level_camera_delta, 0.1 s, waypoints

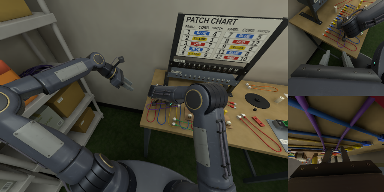R 223 577 484, 73 64 23, -30 0 95, 28. L -77 415 464, 63 76 13, 21 0 -98, 40. Base. Camera 593, 0 73 68, 100 0 0

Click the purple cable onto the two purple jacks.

R500500500500500500472 L500500500 B500500500
